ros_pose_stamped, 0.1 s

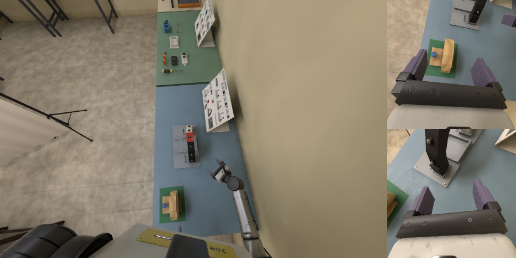R 324 -98 960, 48 66 -58, 81 -59 0, 80. L -22 84 1061, 79 22 -58, 27 -96 0, 90. Base. Head 10 68. Camera 216 10 1803, 37 7 -93, 17 -98 0
right_pose: {position: {x: 0.3236, y: -0.0977, z: 0.9599}, orientation: {x: -0.792, y: -0.401, z: -0.410, w: 0.210}}
right_gripper: {position: 0.0797}
left_pose: {position: {x: -0.0220, y: 0.0835, z: 1.0606}, orientation: {x: -0.880, y: -0.119, z: -0.457, w: 0.062}}
left_gripper: {position: 0.0899}
base: {forward: 0.0000, left: 0.0000, turn_left: 0.000}
head: {pan: 0.175, tilt: 1.187}

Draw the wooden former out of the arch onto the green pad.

finished: true
